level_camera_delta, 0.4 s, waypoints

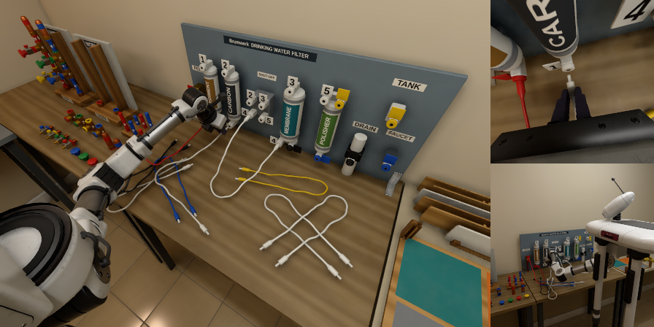R -116 608 764, 26 88 40, 85 -1 -53, 12. Base. Camera 684, -3 72 69, 100 4 0

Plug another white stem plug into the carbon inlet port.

R509500509501501500488 B500500500
